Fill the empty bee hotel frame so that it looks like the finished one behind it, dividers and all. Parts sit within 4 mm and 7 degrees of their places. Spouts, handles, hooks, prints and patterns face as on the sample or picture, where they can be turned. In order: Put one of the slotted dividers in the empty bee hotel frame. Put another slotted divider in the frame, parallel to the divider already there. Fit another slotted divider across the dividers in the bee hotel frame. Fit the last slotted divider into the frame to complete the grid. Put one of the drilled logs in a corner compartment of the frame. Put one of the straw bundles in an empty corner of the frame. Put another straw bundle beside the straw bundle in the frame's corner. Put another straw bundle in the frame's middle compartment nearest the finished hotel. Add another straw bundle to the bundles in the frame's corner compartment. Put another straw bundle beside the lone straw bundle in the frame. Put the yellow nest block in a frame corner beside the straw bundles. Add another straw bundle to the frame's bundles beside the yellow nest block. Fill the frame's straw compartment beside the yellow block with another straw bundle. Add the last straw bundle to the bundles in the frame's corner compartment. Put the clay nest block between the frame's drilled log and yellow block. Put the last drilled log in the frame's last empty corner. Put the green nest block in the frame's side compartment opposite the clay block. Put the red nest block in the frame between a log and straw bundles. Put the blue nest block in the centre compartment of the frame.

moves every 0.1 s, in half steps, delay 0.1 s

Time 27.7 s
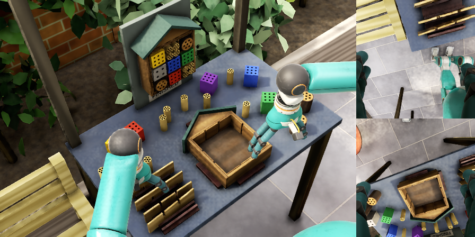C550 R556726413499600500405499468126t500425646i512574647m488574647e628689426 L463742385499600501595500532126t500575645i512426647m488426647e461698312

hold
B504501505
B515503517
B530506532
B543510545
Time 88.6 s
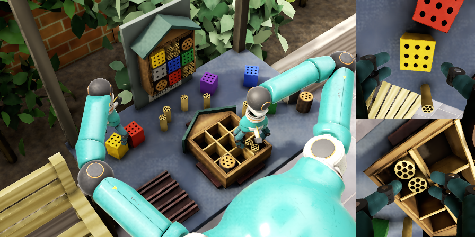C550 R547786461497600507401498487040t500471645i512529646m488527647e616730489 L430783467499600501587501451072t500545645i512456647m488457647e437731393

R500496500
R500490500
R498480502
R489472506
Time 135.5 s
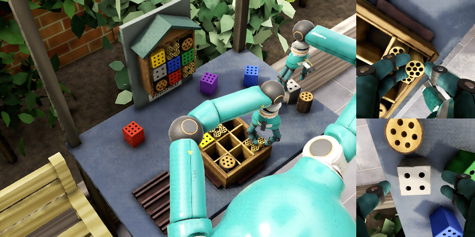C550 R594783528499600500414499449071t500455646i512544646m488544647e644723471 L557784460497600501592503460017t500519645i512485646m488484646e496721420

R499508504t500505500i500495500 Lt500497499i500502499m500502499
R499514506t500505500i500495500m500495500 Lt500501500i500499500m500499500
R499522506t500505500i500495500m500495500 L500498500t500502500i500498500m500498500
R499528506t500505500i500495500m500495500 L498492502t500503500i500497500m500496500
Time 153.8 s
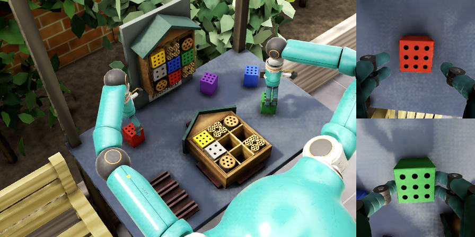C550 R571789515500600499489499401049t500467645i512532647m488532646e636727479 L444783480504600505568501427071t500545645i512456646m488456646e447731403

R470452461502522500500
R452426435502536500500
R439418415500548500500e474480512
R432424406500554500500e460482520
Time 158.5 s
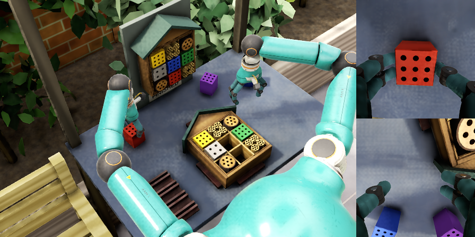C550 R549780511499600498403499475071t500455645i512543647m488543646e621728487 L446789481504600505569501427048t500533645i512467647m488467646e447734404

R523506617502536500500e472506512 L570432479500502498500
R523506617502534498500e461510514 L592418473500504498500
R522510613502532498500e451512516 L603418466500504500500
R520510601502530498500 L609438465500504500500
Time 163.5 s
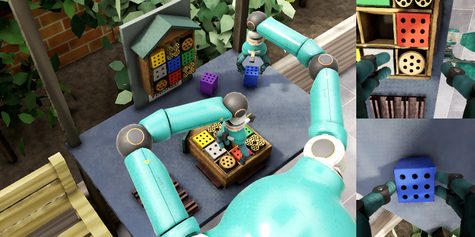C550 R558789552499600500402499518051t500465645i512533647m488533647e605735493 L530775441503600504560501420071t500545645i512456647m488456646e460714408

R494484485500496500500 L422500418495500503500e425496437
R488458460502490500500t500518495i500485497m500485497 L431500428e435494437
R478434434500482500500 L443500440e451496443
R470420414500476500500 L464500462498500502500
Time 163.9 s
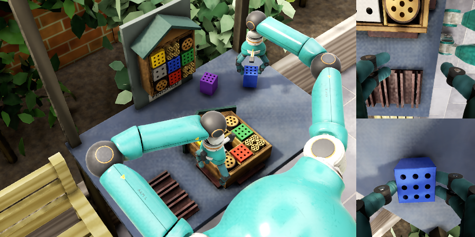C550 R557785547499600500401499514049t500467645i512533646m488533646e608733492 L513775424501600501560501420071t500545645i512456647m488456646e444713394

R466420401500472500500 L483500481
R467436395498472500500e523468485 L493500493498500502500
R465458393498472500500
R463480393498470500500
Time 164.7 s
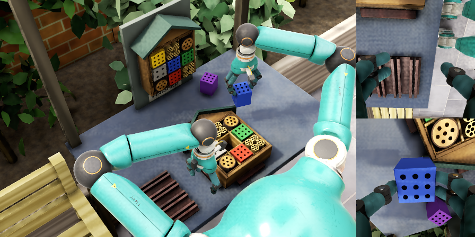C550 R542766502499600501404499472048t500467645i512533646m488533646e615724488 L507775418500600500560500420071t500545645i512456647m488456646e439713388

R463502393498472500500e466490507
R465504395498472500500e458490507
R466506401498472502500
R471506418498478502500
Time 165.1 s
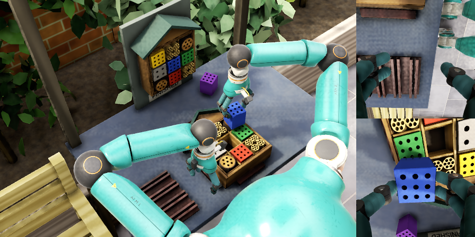C550 R534767478499600500413500451048t500467645i512533646m488533646e608722490 L507776418500600500560500420071t500545645i512456647m488456646e439713388

R479506440498484500500
R487504466498490500500
R494502487
R499500496
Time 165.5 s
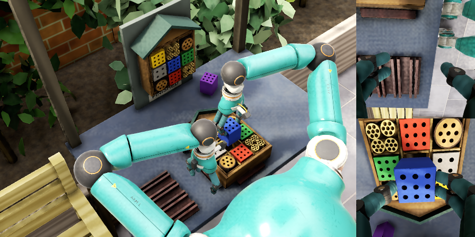C550 R529768464499600500420499440048t500467645i512533646m488533646e599721491 L507775418500600500560500420071t500545645i512456647m488456646e439713388

hold
hold
hold
R502504500500498500500
R502512500
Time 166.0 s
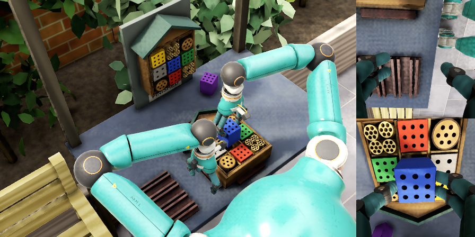C550 R529768463499600499420499440048t500467645i512533646m488533646e599722491 L507775418500600500560500420071t500545645i512456647m488456646e439713388

R502516500
R500520498
R500524498502500500500
R500530500
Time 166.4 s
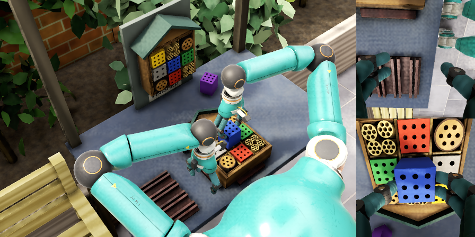C550 R530772463499600499421499439048t500467645i512533646m488533646e599723491 L507775418500600500560500420071t500545645i512456647m488456646e439713388

R500538500
R500542500
R500538500
R500528500
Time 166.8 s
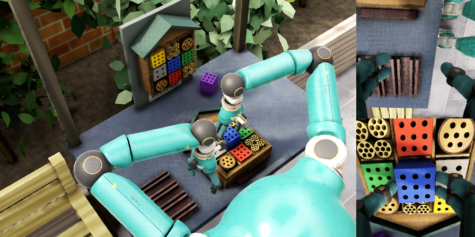C550 R530780463499600500421499439048t500467645i512533646m488533646e599727492 L507775418500600500560500420071t500545645i512456647m488456646e439713388

R500514500
R500504500
hold
hold
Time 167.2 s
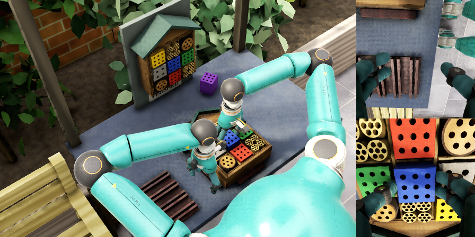C550 R529784463499600500421499439049t500467645i512533646m488533646e599729493 L507775418500600500560500420071t500545645i512456647m488456646e439713388

Rt500513497i500489498m500489498
Rt500504499i500496499m500496499
Rt500499500i500501500m500501500
Rt500498500i500502500m500502500
Rt500497500i500503500m500503500
Rt500497500i500505500m500505500
R500500500t500491500i500511500m500511500
Ri500512500m500508500
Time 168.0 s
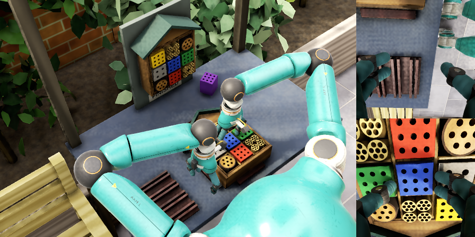C550 R529784463499600500421499439055t500463645i512535646m488536646e599729493 L507775418500600500560500420071t500545645i512456647m488456646e439713388

Ri500511500
hold
Ri500501500
R500494500i500497500
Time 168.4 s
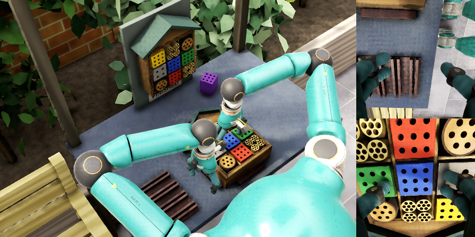C550 R529784463499600500421499439073t500456645i512548647m488543646e599729493 L507775418500600500560500420071t500545645i512456647m488456646e439713388

R502484500i500496500
R505462497
R508440491i500498500e504464490
R524422476
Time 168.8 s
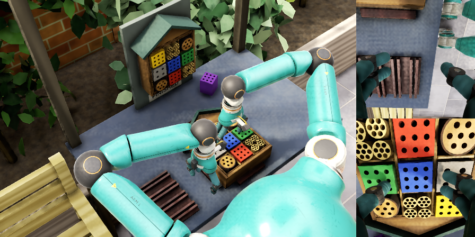C550 R530779463499600500421499439072t500455645i512545646m488544646e600727492 L507775418500600500560500420071t500545645i512456647m488456646e439713388

R543414458
R560414441
R570420432
R565442438
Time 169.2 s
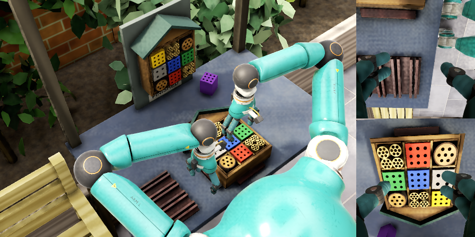C550 R539761454499600500421499439071t500455645i512544646m488544646e605717489 L507775418500600500560500420071t500545645i512456647m488456646e439713388

R555466448498502498500
R536484465
R517496483498500498500
R505500495
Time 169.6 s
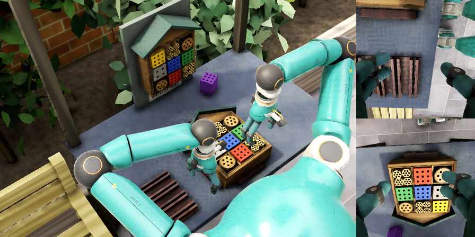C550 R551752443499600500420500440071t500455645i512544646m488544646e611711485 L507775418500600500560500420071t500545645i512456647m488456646e439713388

hold
hold
hold
hold
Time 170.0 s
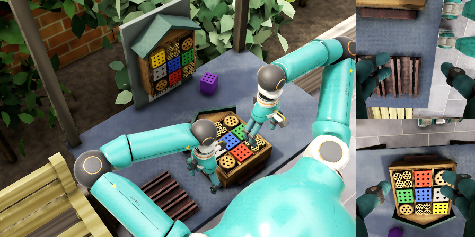C550 R552752442500600500420500440071t500455645i512544646m488544646e611711485 L507775418500600500560500420071t500545645i512456647m488456646e439713388

hold
hold
hold
hold
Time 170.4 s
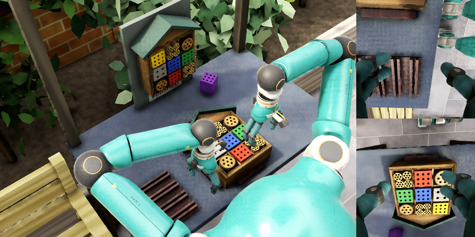C550 R552752442500600500420500440071t500455645i512544646m488544646e611711485 L507775418500600500560500420071t500545645i512456647m488456646e439713388

done
